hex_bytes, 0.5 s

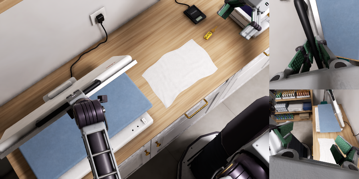R 292 831 562, -62 62 -49, -41 28 87, 112. L -250 956 355, -38 78 50, 48 62 -62, 17. Camera 1377, -4 93 38, 100 4 0

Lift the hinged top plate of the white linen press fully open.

80580180780080080000280C5828487E07F6811E01
